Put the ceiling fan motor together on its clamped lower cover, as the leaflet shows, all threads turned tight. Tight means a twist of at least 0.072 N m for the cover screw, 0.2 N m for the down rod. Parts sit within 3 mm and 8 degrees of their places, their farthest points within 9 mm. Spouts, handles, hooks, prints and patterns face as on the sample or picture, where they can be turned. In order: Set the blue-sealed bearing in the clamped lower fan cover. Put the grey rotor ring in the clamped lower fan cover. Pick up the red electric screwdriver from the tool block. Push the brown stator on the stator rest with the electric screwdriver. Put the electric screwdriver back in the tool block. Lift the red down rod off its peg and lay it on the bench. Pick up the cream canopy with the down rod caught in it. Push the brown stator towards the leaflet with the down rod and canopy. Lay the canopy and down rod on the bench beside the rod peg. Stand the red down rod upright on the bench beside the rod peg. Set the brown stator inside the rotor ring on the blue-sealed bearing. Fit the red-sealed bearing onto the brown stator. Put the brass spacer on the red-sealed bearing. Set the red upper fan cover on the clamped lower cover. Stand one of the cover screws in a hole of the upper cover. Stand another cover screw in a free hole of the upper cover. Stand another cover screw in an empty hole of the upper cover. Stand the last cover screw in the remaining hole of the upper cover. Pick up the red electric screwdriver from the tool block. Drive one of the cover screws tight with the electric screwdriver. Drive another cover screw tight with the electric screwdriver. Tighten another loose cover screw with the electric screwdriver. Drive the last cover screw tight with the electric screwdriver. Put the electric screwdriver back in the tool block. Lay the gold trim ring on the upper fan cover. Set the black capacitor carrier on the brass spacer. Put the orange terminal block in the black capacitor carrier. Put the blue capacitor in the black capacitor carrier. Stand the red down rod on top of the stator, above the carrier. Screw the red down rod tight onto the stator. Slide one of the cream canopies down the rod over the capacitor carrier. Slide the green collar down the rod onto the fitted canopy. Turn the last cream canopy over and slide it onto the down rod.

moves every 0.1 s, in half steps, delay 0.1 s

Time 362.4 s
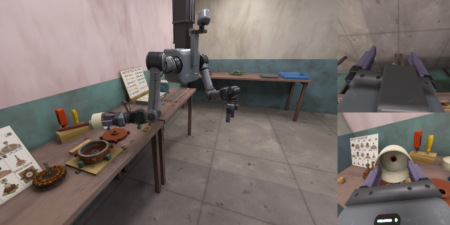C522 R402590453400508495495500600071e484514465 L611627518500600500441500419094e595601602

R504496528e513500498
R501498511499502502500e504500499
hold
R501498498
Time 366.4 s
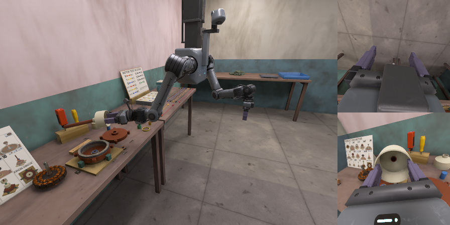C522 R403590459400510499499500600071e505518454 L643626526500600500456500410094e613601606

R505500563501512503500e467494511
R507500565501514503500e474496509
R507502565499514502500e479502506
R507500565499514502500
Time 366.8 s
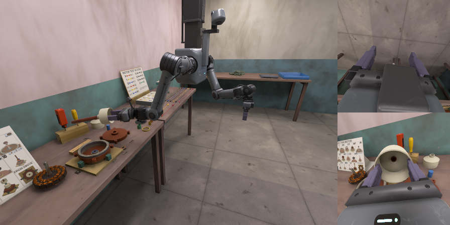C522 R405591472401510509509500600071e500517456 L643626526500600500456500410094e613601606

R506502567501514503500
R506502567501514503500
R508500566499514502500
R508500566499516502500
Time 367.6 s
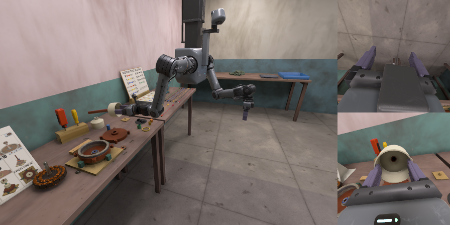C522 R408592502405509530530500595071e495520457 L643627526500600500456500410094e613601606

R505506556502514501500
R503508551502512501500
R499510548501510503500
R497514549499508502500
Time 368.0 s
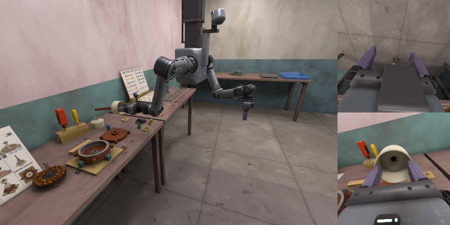C522 R409594514409510539540500592071e492523458 L643626526500600500456500410094e613601606

R494520551499506502500
R492524550502504501500
R492528546502504501500
R489530543500504500500
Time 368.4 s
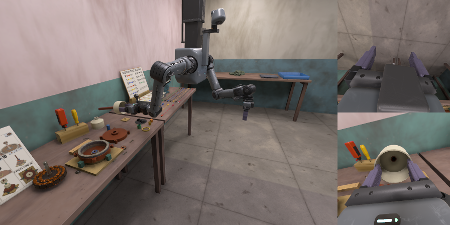C522 R408599525410510543543500590071e485530461 L643626526500600500456500410094e613601606

R489532543500504500500
R490532537499506502500
R491534529
R494532519500502500500
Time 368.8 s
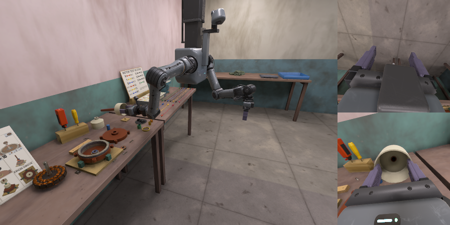C522 R406607533412511547547500588071e479537466 L643627526500600500456500410094e613601606

R496530513
R498530506
R499530502
R499524502
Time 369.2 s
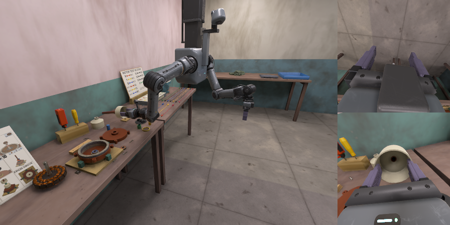C522 R405614536412512547547500588071e476543469 L643626526500600500456500410094e613601606

R500516500
R500510500
hold
hold
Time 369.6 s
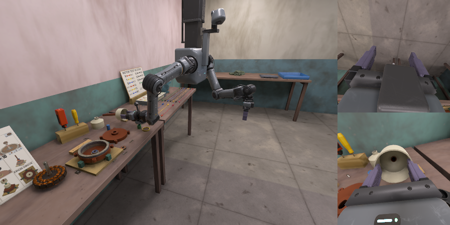C522 R405617536412512547547500588071e475545470 L643626526500600500456500410094e613601606

hold
R498498499
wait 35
R500500500
R497504501
R495510503
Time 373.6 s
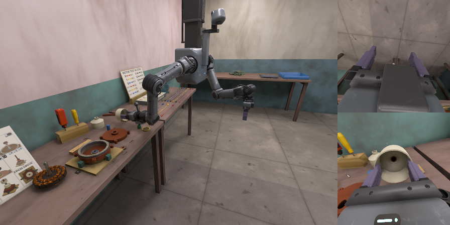C522 R405618536412512547547500588071e475545471 L643626526500600500456500410094e613601606

R490518505
R490522505
R489522507500500500500
R490522505
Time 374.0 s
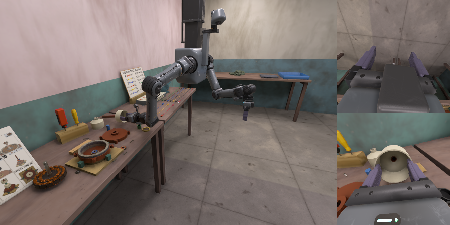C522 R403623537413512547547500588071e473549473 L643626526500600500456500410094e613601606

R491518503500500500500
R493514502499500497500
R496510501497500495500
R497508501497500495500
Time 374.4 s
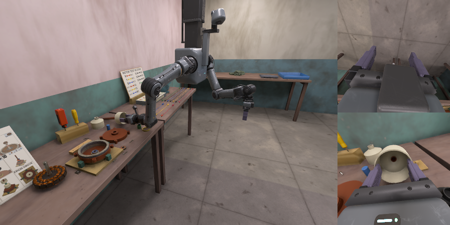C522 R401626538413515547547500588071e472550474 L643626526500600500456500410094e613601606

R497508501497500495500
R497506501497500495500
R498504499
R498504499499500497500
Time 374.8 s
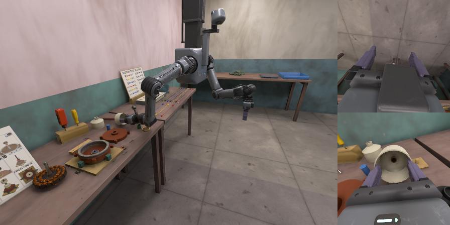C522 R401628538414519546547500588071e472549474 L643626526500600500456500410094e613601606

hold
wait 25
R500500500500500500473
hold
hold
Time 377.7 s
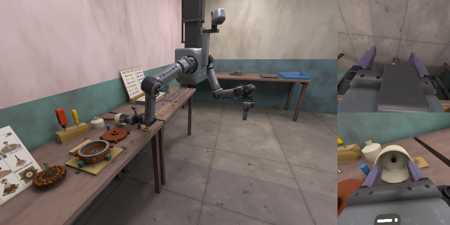C522 R401628538414521546547500588068e472549474 L643626526500600500456500410094e613601606

hold
hold
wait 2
R505498497
R515494492
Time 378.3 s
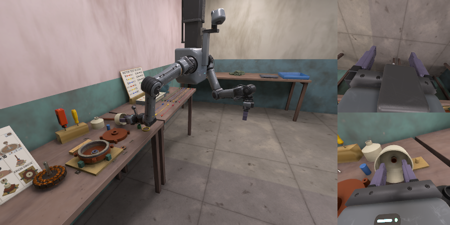C522 R401628538414521546547500588044e472548474 L643627526500600500456500410094e613601606

R525490487
R535488482
R533488481
R526492485
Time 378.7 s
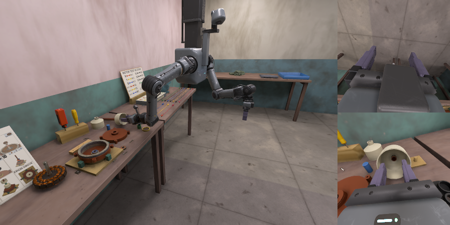C522 R407626535414521546547500588044e475546471 L643627526500600500456500410094e613601606

R515494492
R507498498
hold
hold
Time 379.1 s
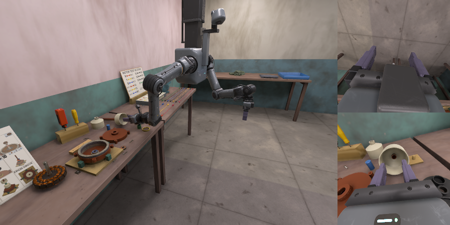C522 R410625533414521546547500588044e476545470 L643627526500600500456500410094e613601606

R500498500500500500496
R498482499497500495500
R496462501495500490500
R486440504492500485500
R480424510491500482500
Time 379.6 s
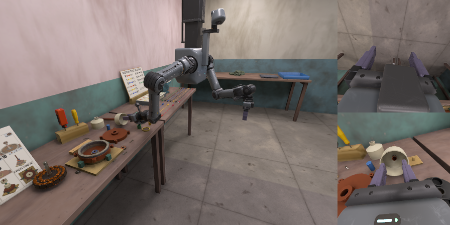C522 R409619534415526545547500588040e481535465 L643627526500600500456500410094e613601606

R474416515490500480500e555422465 Le501500498
R474424517490502480500e548434475
R479454512492502485500e527462488
R486482506495500490500e509486497
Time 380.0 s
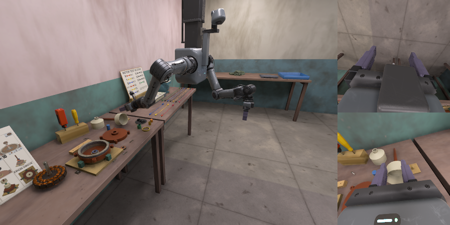C522 R404602537420541543547500588040e490522459 L643627526500600500456500410094e613601606

hold
hold
hold
hold
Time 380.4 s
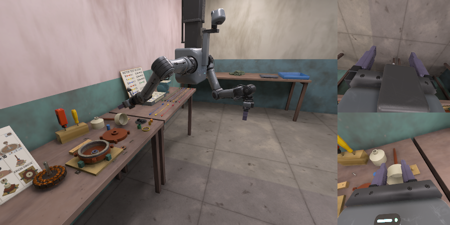C522 R402602537421544542547500588040e490522459 L643626526500600500456500410094e613601606

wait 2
R501500496 B500500499
R502500494 B500500497
R502500492500498500500 B500500496
R505500491 B500500496
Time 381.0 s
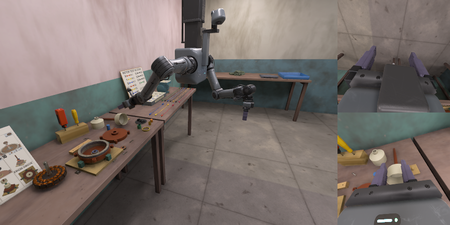C522 R402602537421544542547500588040e490521459 L642626526500600500455500411094e613601605

R506500489500498500500 B500500495
R506500487500498500500 B500500493
R505500485500496500500 B500500492
R505500483500496500500 B500500492
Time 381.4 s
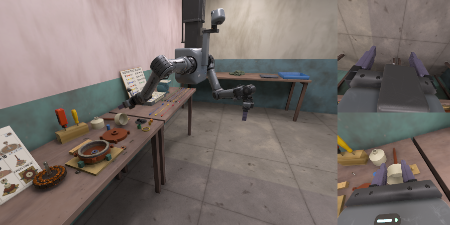C522 R403602537421544542547500588040e489520460 L641627524500600500453500412094e613601604

R508500482500496500500 B500500491
R509500480500496500500 B500500490
R509500478500496500500 B500500489
R510500476500496500500 B500500488
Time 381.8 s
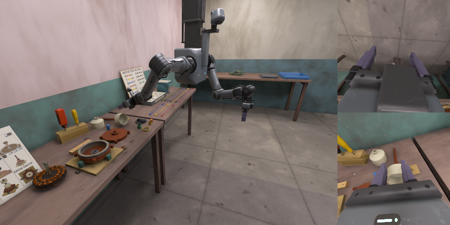C522 R403602537421544542547500588040e487518461 L639627521500600500451500413094e613601602

R510500474500494500500 B500500488
R511500472500494500500 B500500487
R512500470500494500500 B500500486
R514500469500494500500 B500500485
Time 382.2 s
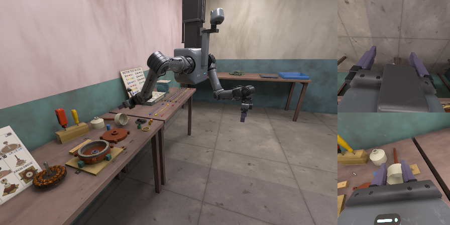C522 R403602537421544542547500588040e484515463 L636627518500600500447500415094e614601599

R514500469500494500500 B500500484
R515500465500494500500 B500500483
R513500464500492500500 B500500482
R514500462500492500500 B500500482
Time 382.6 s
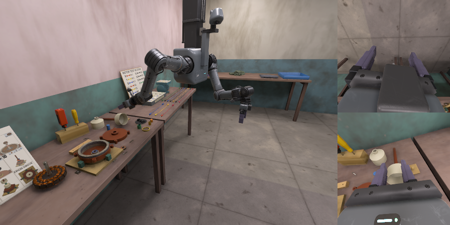C522 R403602537421544542547500588040e481512465 L632626513500600500443500418094e614601596

R516500463500492500500 B500500481
R517500459500492500500 B500499481
R517500459500492500500 B500499480
R518500457500492500500 B500500480
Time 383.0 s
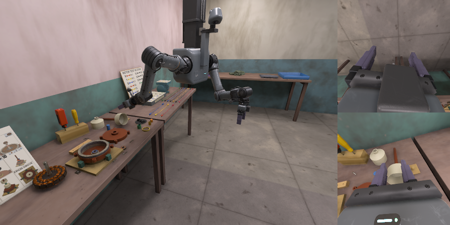C522 R403602537421544542547500588040e476509468 L627627508500600500438500422094e614601592

R518500457500492500500 B500500479
R518502457500492500500 B500500478
R518500455500490500500 B500500478
R519500454500490500500 B500500478
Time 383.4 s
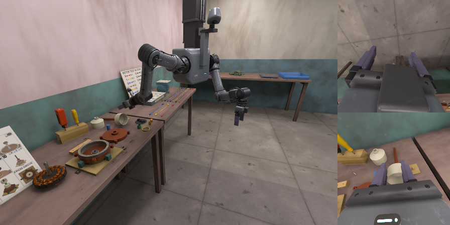C522 R403602536421545542547500588040e471506472 L621627503500600500433500426094e613601588

R521500454500490500500 B500500477
R521500452500490500500 B500500476
R520500452500490500500 B500500476
R520500452499490502500 B500500476
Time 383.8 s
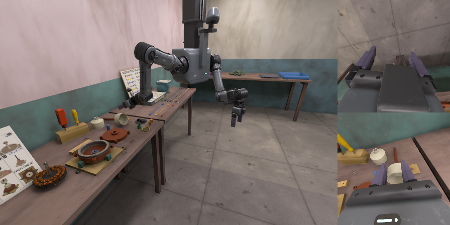C522 R403602536421545542546500589040e466503477 L614627498500600500428500431094e613601583

R520500452499490502500 B500500476
R522502450500490500500 B500500476
R522500450500490500500e517492493 B499500476
R522500450500490500500e518494491 B499500476
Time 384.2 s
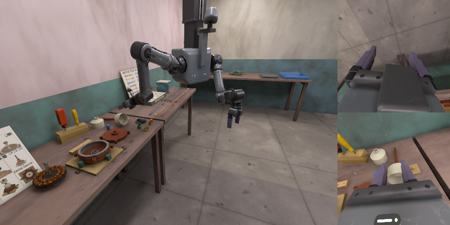C522 R403602536420544542546500589040e460501483 L606627493500600500423500437094e612601578

R520500450500490500500e515494492 B500500475
R520500450500490500500 B500500475
R522500450500490500500 B500500475
R522500450500490500500 B500500475
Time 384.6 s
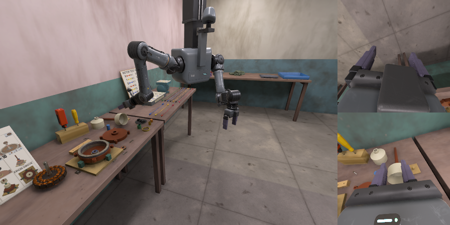C522 R403602536421544542546500589040e454500488 L598626489500600500418500443094e610601574

R520500450500490500500 B500500475
R520500450500490500500 B500500476
R522500450500490500500 B500499476
R522500450500490500500 B500499476
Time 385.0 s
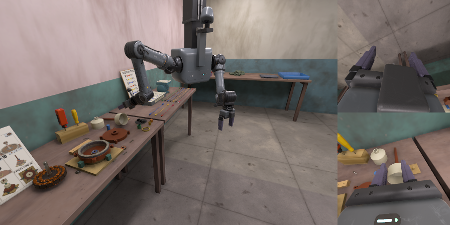C522 R403602536421544542546500589040e449500494 L590627486500600500414500449094e608601569

R520500452500490500500 B500500476
R520500452500490500500e519504485 B500500476
R521502454500490500500 B500500477
R521500454500490500500 B500500477
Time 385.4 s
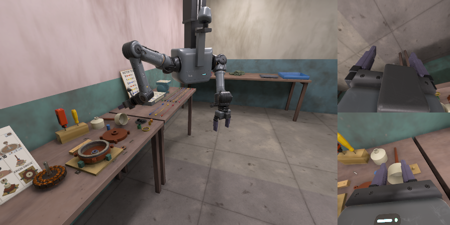C522 R403602536421544541546500589040e445500499 L582627483500600500410500456094e606601564

R519500454500492500500 B500500477
R519500454500492500500 B500500477
R518500455500490500500 B500500478
R518500457500490500500 B500500479
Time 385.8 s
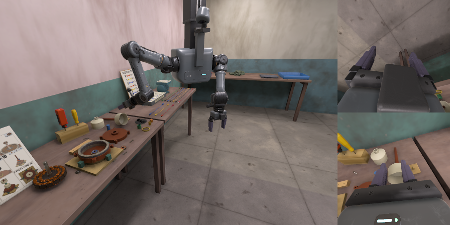C522 R403602536421545541546500589040e442501503 L574626481500600500408500462094e604601560

R520500458500492500500 B500500480
R518500457500492500500 B500500480
R517500461500492500500 B500500480
R516500463500492500500 B500500480
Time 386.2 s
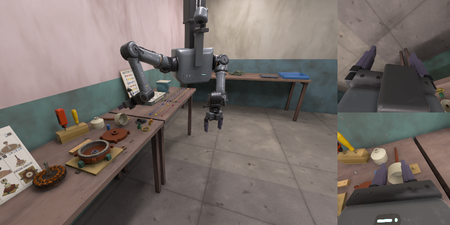C522 R403602535421545541546500589040e440501506 L567626479500600500405500468094e602601557

R516500463500492500500 B500500481
R516500463500494500500 B500500482
R515500465500494500500 B500500483
R515500467500492500500 B500500484
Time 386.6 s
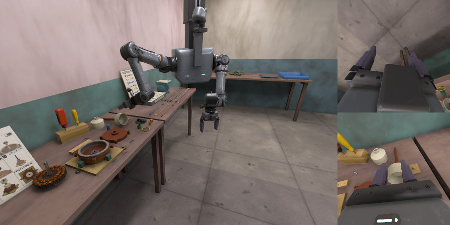C522 R403602535421544542546500589040e439501509 L561626479500600500404500473094e600601554

R514500469500494500500 B500500485
R512500470500494500500 B500500485
R511500472500494500500 B500500486
R510500474500494500500 B500500487
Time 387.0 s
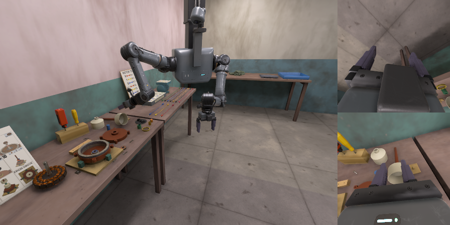C522 R403602536421544541546500589040e439502511 L555626478500600500403500478094e598601552

R510500474 B500500488
R510500476500496500500 B500500488
R509500478500494500500 B500500489
R508500482 B500500490
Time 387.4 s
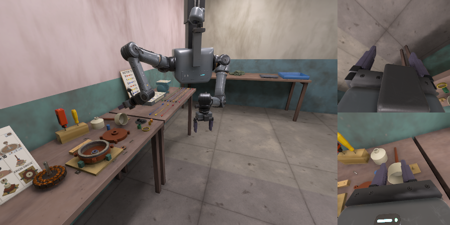C522 R403602535420544541546500589040e439502512 L551626478500600500402500481094e596601550

R507500483500496500500 B500500492
R507500483 B500500492
R507500485500498500500e516498488 B500500493
R506500489500498500500 B500500494
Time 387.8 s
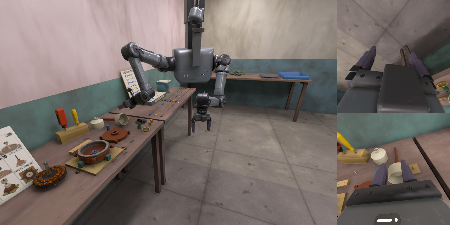C522 R403602535421544542546500589040e440502513 L548626478500600500401500484094e595601549

R505500491500498500500 B500500495
R502500492500498500500 B500500496
R502500494 B500500497
R501500496
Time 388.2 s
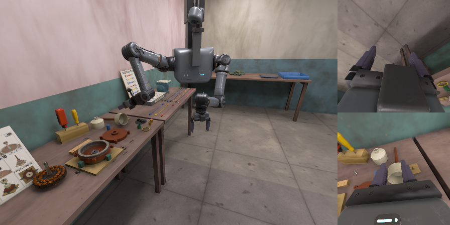C522 R403602536421544542546500589040e440502514 L547627478500600500401500485094e594601548

R501500496 B500500499
hold
hold
R500490500496500492500e497468516
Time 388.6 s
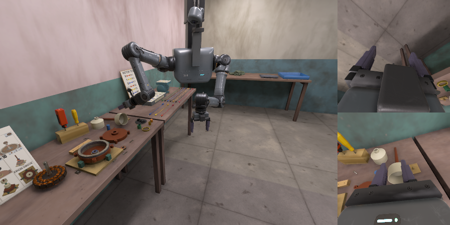C522 R403602535421544542546500589040e440502514 L546627478500600500401500485094e594601548

R497482501491500482500e490436539
R482488509485500474500e460428573
R469500517483500469500e431440604
R463518524483500467500e425458617
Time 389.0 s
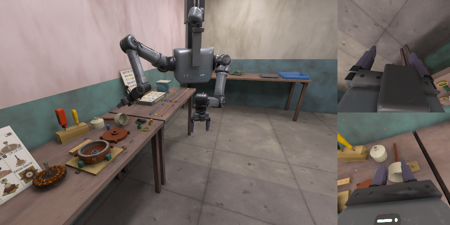C522 R400599537430562536546500589040e432488529 L546626478500600500401500485094e594601548

R461530523483500467500e436472616
R464534522484500465500e450476612
R464534520481500467500e465476602
R462532521481500467500
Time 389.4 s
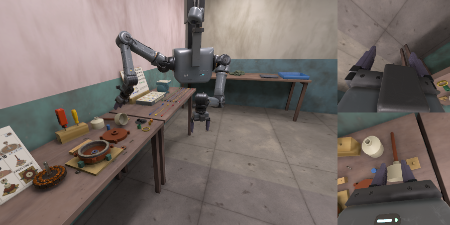C522 R392607542449582527547500589040e421483553 L546626478500600500401500485094e594601548

R461530523481500467500
R461530523483500467500
R463530524483500467500
R464530522481500467500
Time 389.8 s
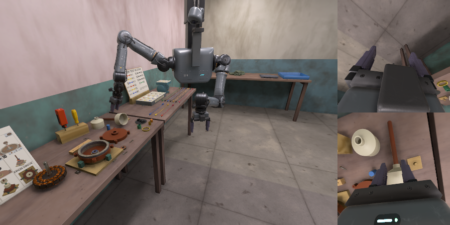C522 R383614547471595515547500588040e418481568 L546627478500600500401500485094e594601548

R464528522481500467500
R464528522483500467500
R464528522483500467500
R464528522483500467500
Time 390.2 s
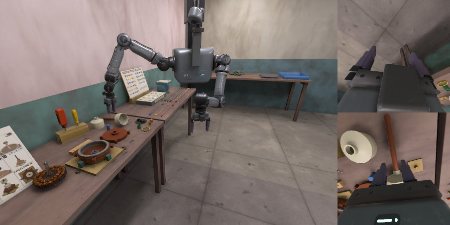C522 R375620552497600502547500588040e413487575 L546626478500600500401500485094e594601548

R464526522483502467500
R462526521481502467500
R464526520483500467500
R479526514489500475500
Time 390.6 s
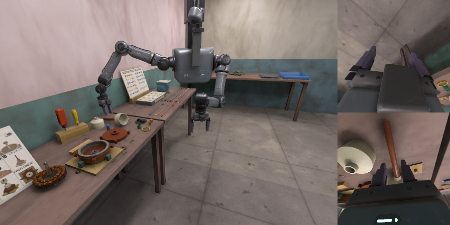C522 R367626557522597488547500588040e407501579 L546626478500600500401500485094e594601548

R490524505492500487500
R496518501495500494500
R497510501499500497500
hold
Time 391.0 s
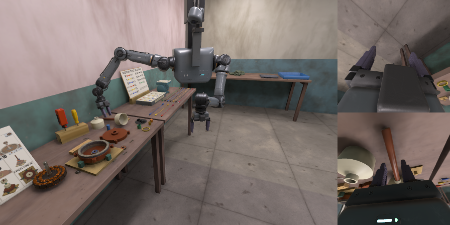C522 R365630557529595485547500588040e405507580 L546626478500600500401500485094e594601548

hold
hold
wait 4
R503506499
R505514497
